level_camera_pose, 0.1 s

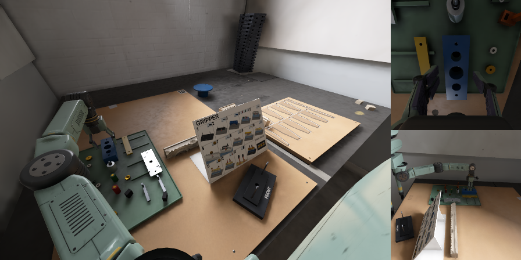R -476 492 511, 1 100 0, -85 1 -53, 74. Base. Camera 576, 0 62 79, 100 0 0
R381623378501600500415501447074 B500500500

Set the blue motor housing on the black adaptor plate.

R380623379500600500415500447074
